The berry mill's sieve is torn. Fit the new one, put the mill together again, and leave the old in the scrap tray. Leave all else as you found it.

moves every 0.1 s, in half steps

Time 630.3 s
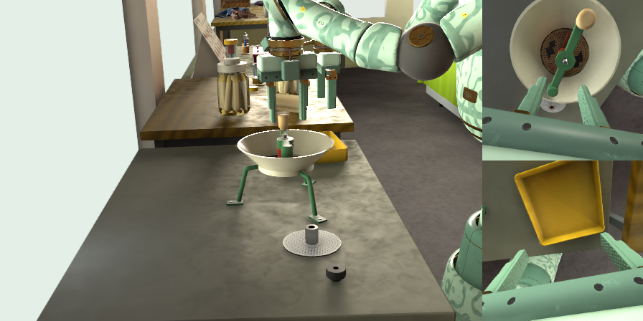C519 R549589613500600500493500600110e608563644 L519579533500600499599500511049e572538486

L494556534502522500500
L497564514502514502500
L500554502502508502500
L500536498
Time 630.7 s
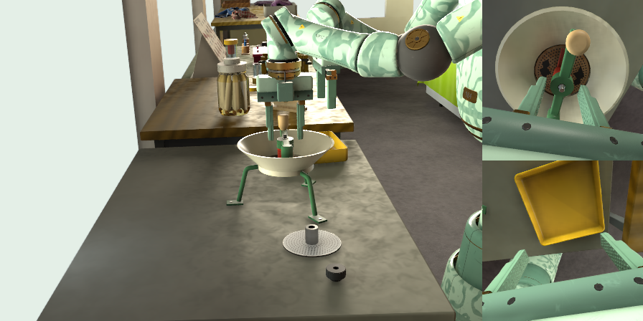C519 R549589613500600500493500600110e608563644 L518591538500600499600500498049e574541492

L500518498
hold
hold
hold
L500500498500500500460
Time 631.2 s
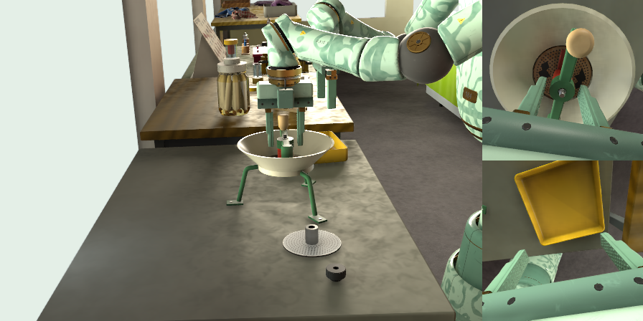C519 R549589613500600500493500600110e608563644 L518594538500600500600500498049e574542492

L500500498500500500460
L500500500500500500460
hold
L500486500
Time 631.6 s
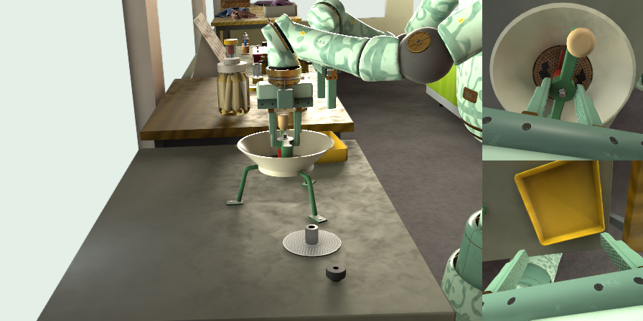C519 R549589613500600500493500600110e608563644 L518594537500600500600500498036e574541492

L502464500
L512444490
L532434474
L553448455
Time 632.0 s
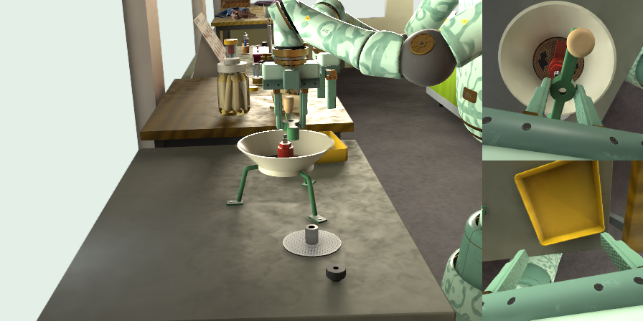C519 R549589613500600500493500600110e608563644 L523582534499600500600501498036e574542487

L573474439e514518401
L588494429e518512383
L594502427e522496376
L594512427e532496386
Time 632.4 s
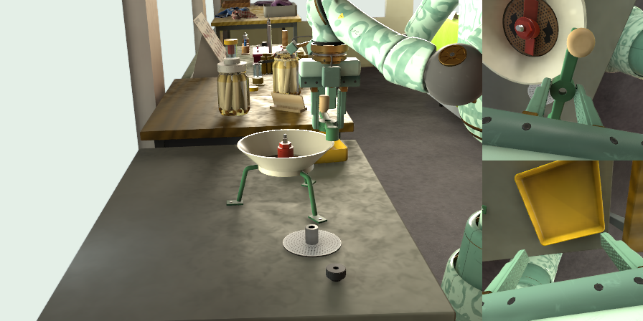C519 R549589613500600500493500600110e608563644 L541581520498600500600502498036e578544464

L592522428e547508402
L582544436e560532425
L565570447e573550451
L545594463
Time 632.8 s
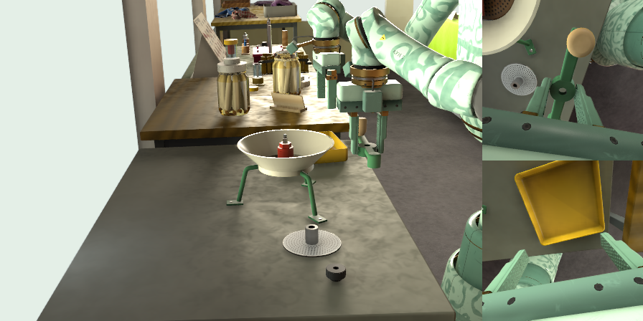C519 R549589613500600500493500600110e608563644 L556592508500600500600500498036e590551448

L527606479
L512610490
L502608498
L500594500
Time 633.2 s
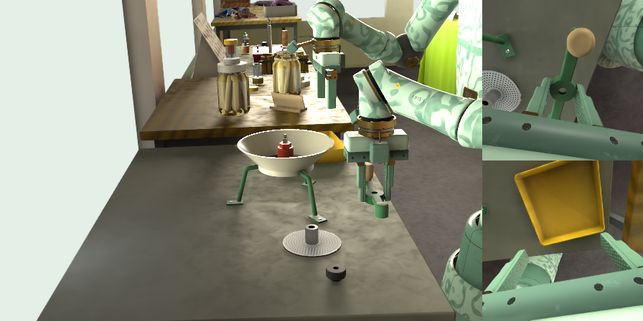C519 R549589613500600500493500600110e608563644 L558615506501600500600499498036e603562450

L500572500
L500546500
L500528500
L500516500
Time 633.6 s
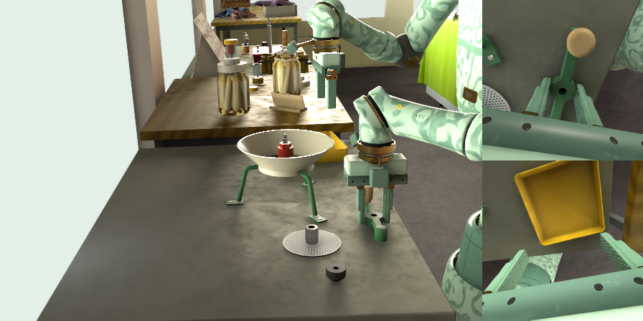C519 R549589613500600500493500600110e608563644 L558624506500600500600500498036e606565452

hold
hold
hold
L502506500500498500513
hold
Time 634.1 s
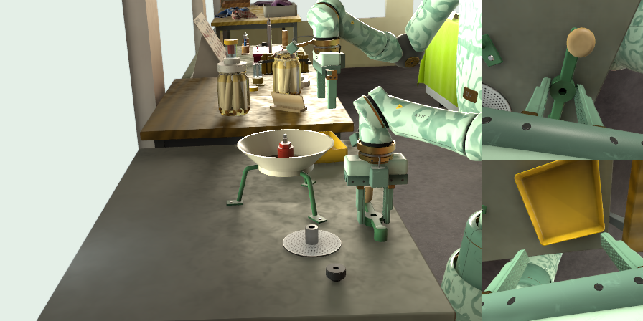C519 R549589613500600500493500600110e608563644 L558625506500600500600500498049e606565452

L500502500
L500496500
L500478500
L500452500
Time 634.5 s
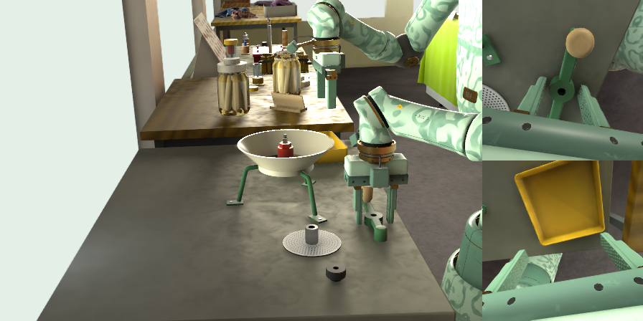C519 R549589613500600500493500600110e608563644 L558623506500600500600500498049e606565452

L500424500
L500402500
L498390502e458466484
L492388506e445454490
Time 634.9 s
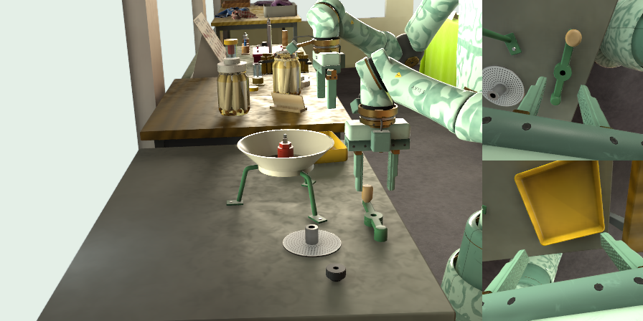C519 R549589613500600500493500600110e608563644 L558604506499600500600501499049e600559448

L477394519e428442502
L460404534498502500497e418436520
L440426550e422446548
L425450561e433462571
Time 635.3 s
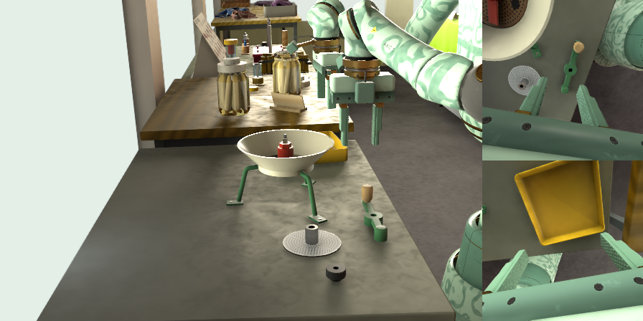C519 R549589613500600500493500600110e608563644 L550585513500600499600500498046e585547452

L417474569
L412490572
L410496572502500500500
L413502569
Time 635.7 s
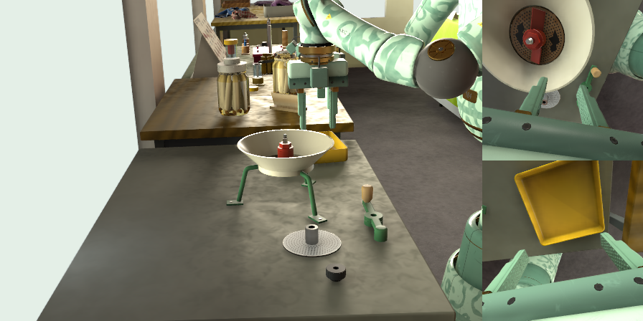C519 R549589613500600500493500600110e608563644 L531581527501600499600499498046e575543473

L425524561
L440548550
L465566527
L488570510
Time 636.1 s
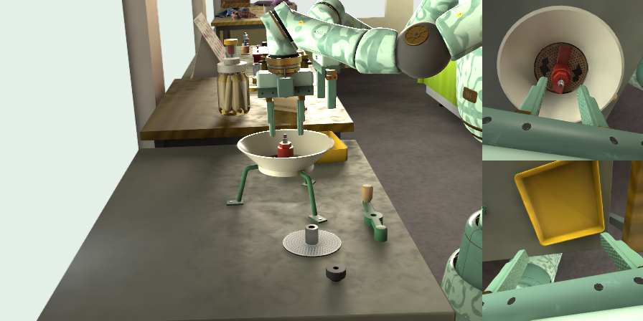C519 R549589613500600500493500600110e608563644 L519590538501600499600499498046e573539491

L498558500
L500538498
L502520500
hold
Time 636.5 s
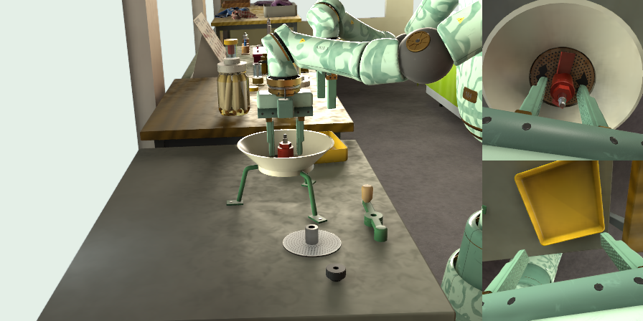C519 R549589613500600500493500600110e608563644 L518599538500600500600500498046e574542492

hold
hold
L500500498500498500460
L500500498500498500460
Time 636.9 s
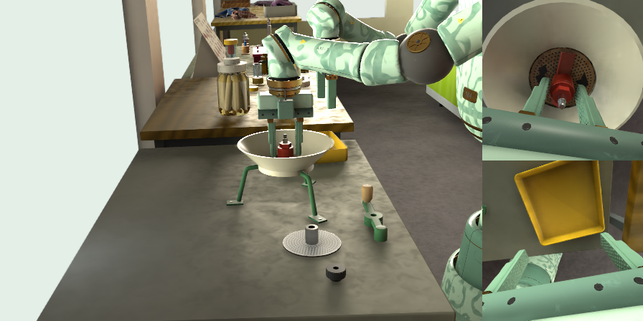C519 R549589613500600500493500600110e608563644 L518599538500600500600500498041e574542492

L500498500500500500460
L500498500
L500488500
L502468500
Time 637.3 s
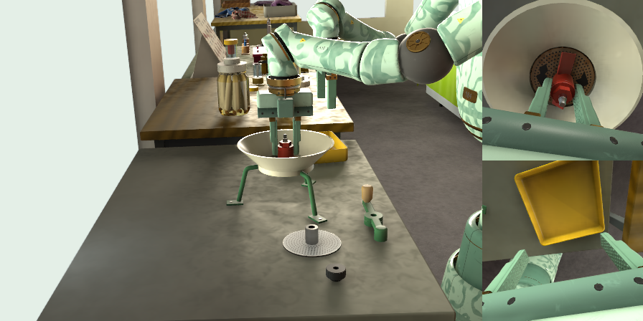C519 R549589613500600500493500600110e608563644 L518597537500600500600500498032e574542492

L502456500
L502458500
L500472498
L500486498
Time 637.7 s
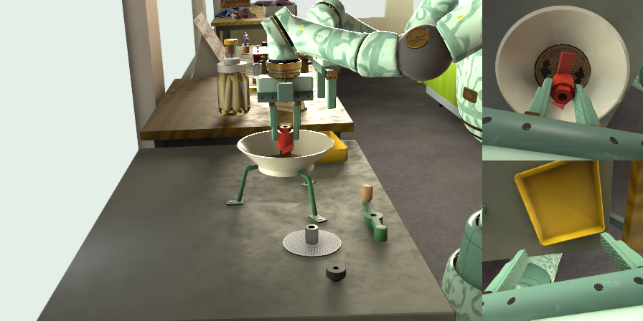C519 R549589613500600500493500600110e608563644 L518590537500600500600500498032e573540490

hold
hold
hold
L500476500
L503452497
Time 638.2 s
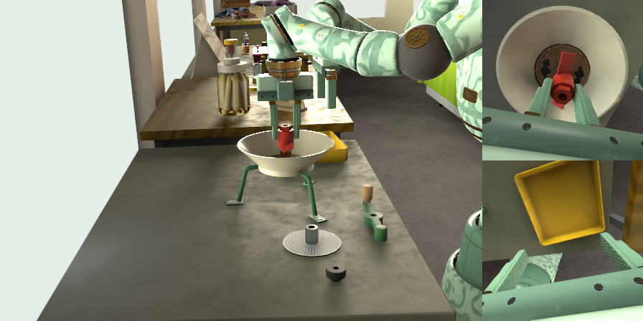C519 R549589613500600500493500600110e608563644 L518588537500600500600500498032e573539490

L511438478
L522440456
L533460427
L541484407
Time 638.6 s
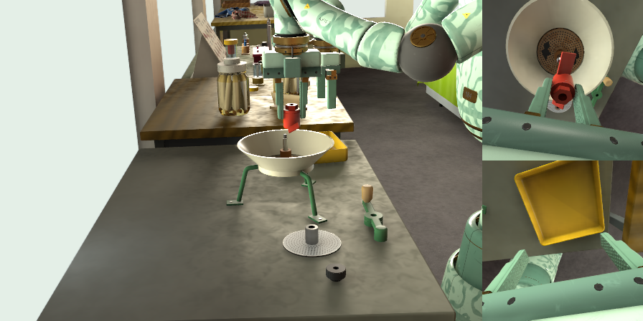C519 R549589613500600500493500600110e608563644 L522577529499600500600501498032e572539479

L548498398e521504380
R499498496500500500460 L550502396e527496379
R494496482500498500460 L550502394e538498388
R488494464500494500460 L550502396e548502398
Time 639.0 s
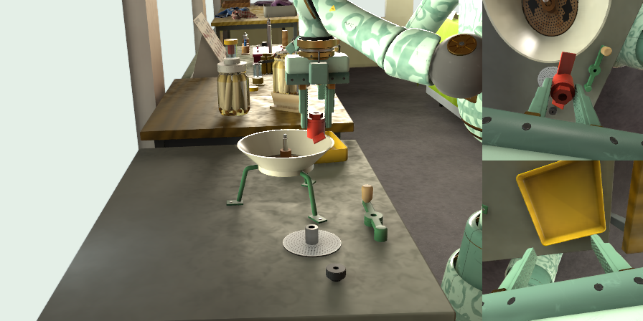C519 R548589612500600500492500600070e607563643 L532577507499600500600501498032e578540455

R477492439500490500468 L550502396e554500406
R467490419500486500500 L550502396e559498409
R464486406500484500500 L548502396e566496414
R461486401500484500500 L548506396e573496422
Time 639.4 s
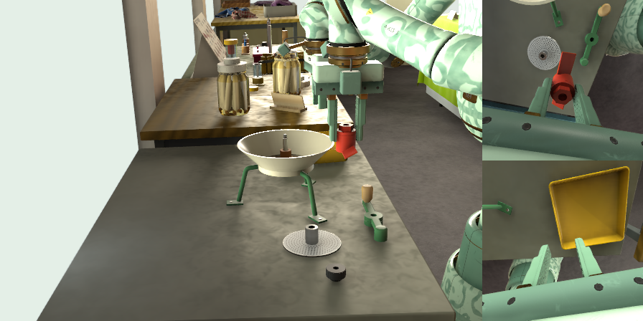C519 R542587596501600500483500599038e594561637 L542577486499600500600501498032e591540435

R461484399500484502500 L548518398e581502432
R461486399498482502500 L546536404e584512445
R459488399498482502500 L538560422e579528467
R459488399500484500500 L527582443e570540489
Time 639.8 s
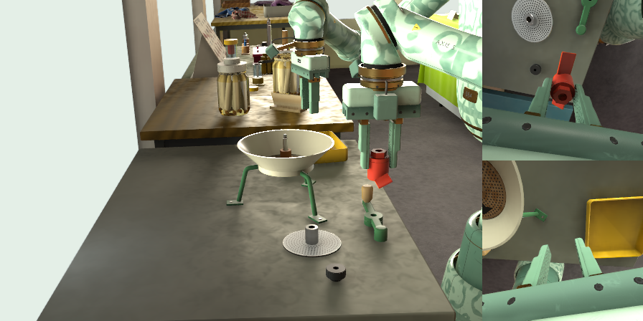C519 R534584575500600500471500596038e581558621 L551584466500600500600500498032e608543424

R459490399500484502500 L516600465e555550512
R459490399498482502500 L508606483e541554528
R461492399498482502500 L503606495
R461492401500484502500e478470399 L500600500
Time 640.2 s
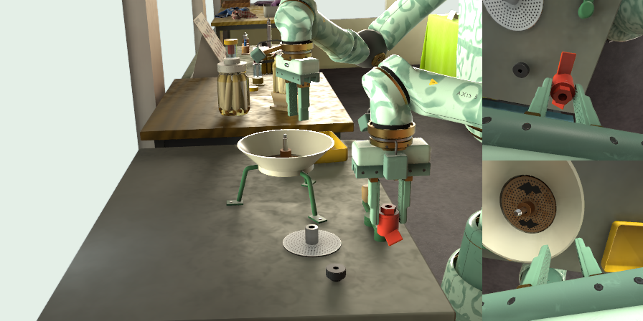C519 R525582554501600500460500592038e573554601 L554606461501600500600499498032e617554428

R466492412500486502500 L500580502
R473494430498488502500 L499558504
R483496455498492502500 L499536504
R491498475 L500522502
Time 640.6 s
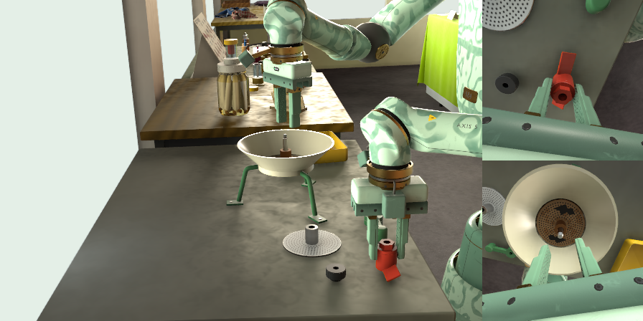C519 R519581539500600500452500588038e570548585 L554620461500600500600500498032e620559433

R496500489 L502510502
L502504502
R500500500500498500500
hold
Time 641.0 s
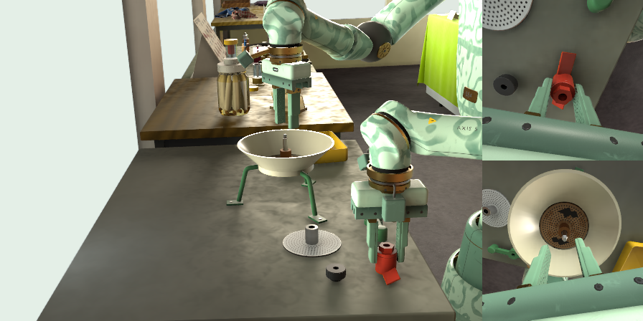C519 R518581537500600500451500587038e571547583 L554620461500600499600500498032e620559433

hold
R498516502 L502504502500500500514
R495534503 L502502502
R496552501
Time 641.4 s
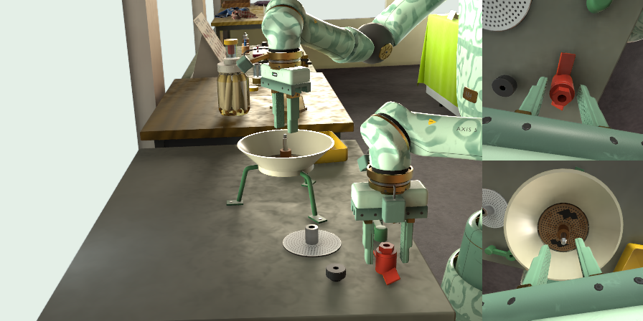C519 R518585538500600500451500587038e572549582 L554621461500600499600500498046e620559433

R498562502e522520486 L500494500
R502558500 L500478500
R500546500 L497458503500500500491
R500534500 L489440514
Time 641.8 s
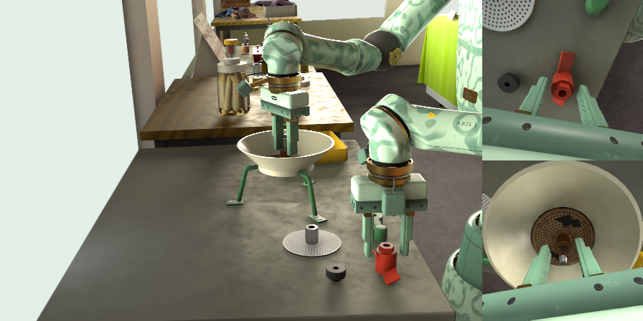C519 R517597538500600500451500587038e576552579 L553617461500600499600500498045e619558432

R502524500 L475434527
R502512502 L453452547
L437480564
L428496572e428512572
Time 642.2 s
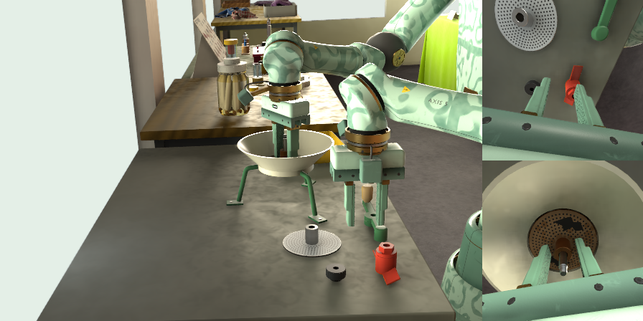C519 R518600538500600500451500587038e577553578 L544607470500600500600500498037e608556437

L428498572e431508577
L431498569
L439500560
L458508542
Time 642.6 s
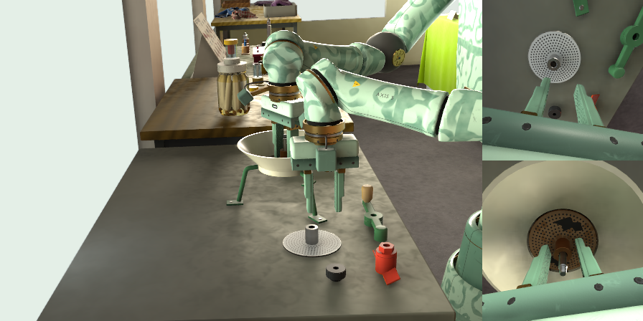C519 R517600538500600500451500587038e577553578 L530607484501600499600499498037e593556452

L476516523
L492514508
hold
hold
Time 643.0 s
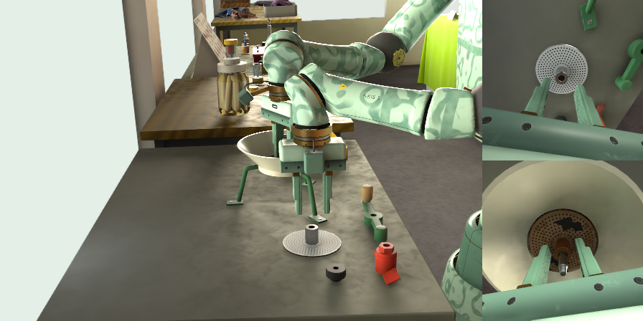C519 R517600538500600500451500587038e577553578 L527610488500600500600500498037e591556456

R500500500
hold
R500498500500500500462
hold
hold
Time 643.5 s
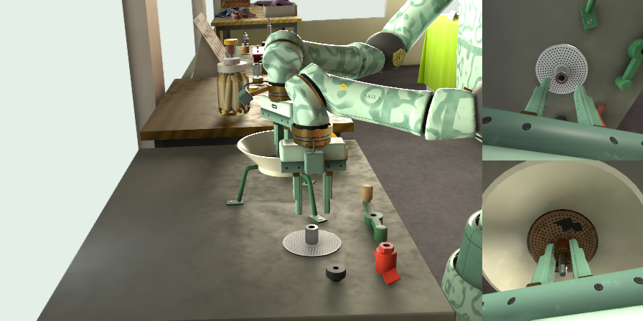C519 R517600538500600500451500587022e577553578 L527610488500600500600500498037e591556456

R502500500
R502496500 L500502500
R502478500 L498518500
R500456500 L498534500
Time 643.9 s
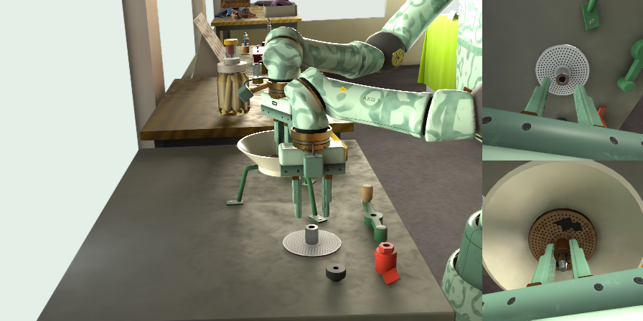C519 R517599538500600500451500587021e577553578 L526611487500600499600500498037e591557457

R500430500e473480521 L500542500
R503412505e464472531 L500542500
R509416525e464476551 L502536500
R513432550 L502528500
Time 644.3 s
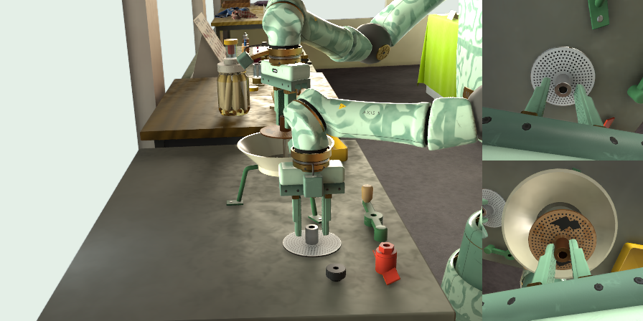C519 R518581541499600500451500587021e571549585 L526621487500600500600500498037e592558459

R523462581 L502516502
R527486598
R530500605
R529502607
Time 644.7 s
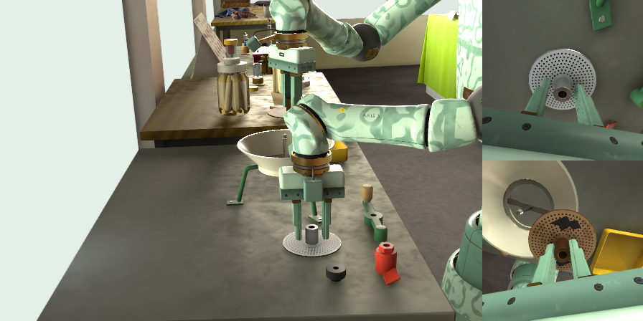C519 R524577561499600500451500587021e570551606 L526622487500600499600500498037e592558460

R529502607
R529500607
R529500607
R529500607
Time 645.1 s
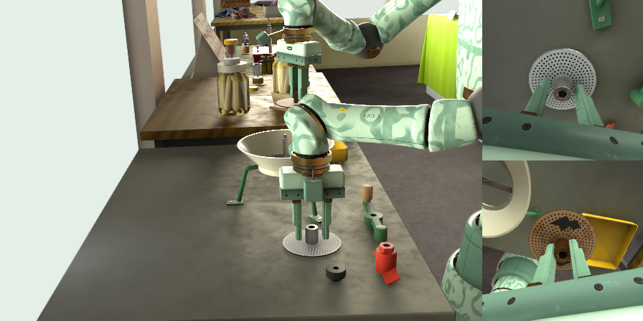C519 R529578584499600500451500587021e577553626 L526622487500600499600500498037e592558459

R529502607
R527506607500500498500e552498579
R526520602
R526538596
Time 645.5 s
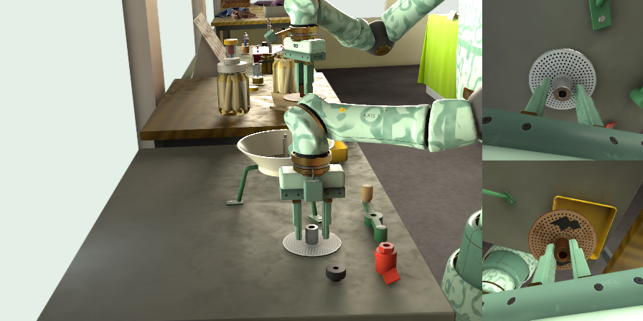C519 R535580605500600499451501587021e588554642 L526622487500600499600500498037e592559459

R521562579
R516582557
R509598533e560562450
R505604515e552566424
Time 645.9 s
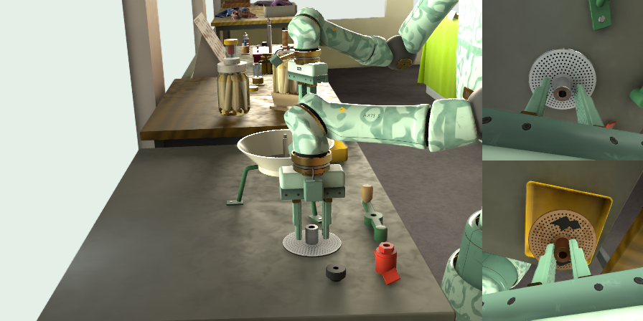C519 R538598616500600499451501587021e602564639 L526622487500600499600500498037e592558459

R503604505e543560409
R502596502e533548407
R502576500e522532421
R502554498e514520446
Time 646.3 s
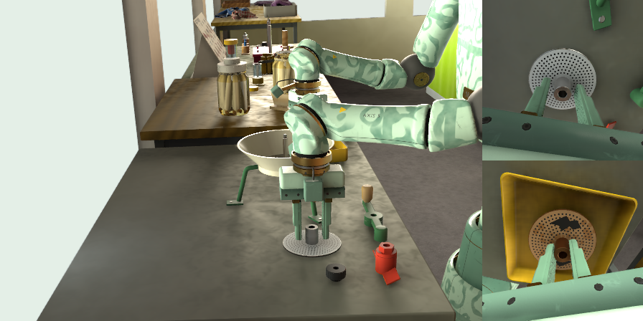C519 R538616616500600499451501587021e609574622 L526622487500600499600500498037e592558459

R502534498
R502522498
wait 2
R500504500 L500500500
hold
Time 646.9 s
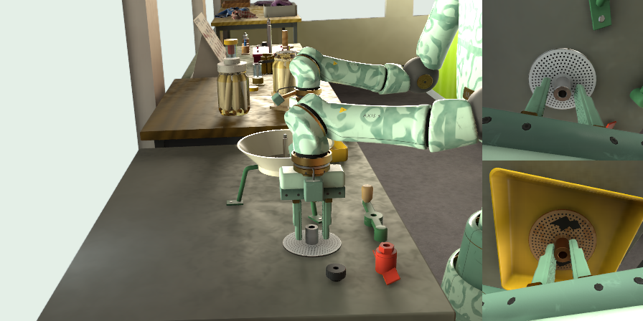C519 R538620616500600500451500587021e610575618 L526622487500600499600500498037e592559459

L500500500500500500463
hold
hold
hold
